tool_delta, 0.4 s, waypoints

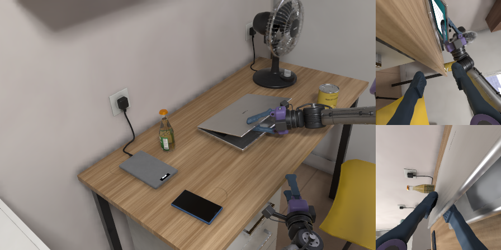R 165 683 997, -95 20 24, 17 97 -16, 4. L 241 739 736, 7 0 100, 0 -100 0, 50. Camera 743, -5 56 83, 100 8 0

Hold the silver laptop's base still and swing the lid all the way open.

R487506490500497499496 L500500500
